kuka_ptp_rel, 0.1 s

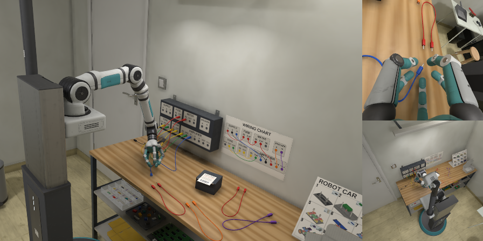R joints -7 76 82 139 -65 89, 494 -95 834, -41 -65 -64, -70 67 -24, 42, tips 0 -29 146, 28 -9 146, 17 23 147, -18 23 147, -28 -9 147. Torso joints 844. Base. Camera -532 -1284 1688, 68 65 -34, 72 -69 9

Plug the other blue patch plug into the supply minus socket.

PTP_REL {A1 0.58, A2 1.03, A3 -0.45, A4 0.60, A5 0.62, A6 0.84}
GRIP(42.8)
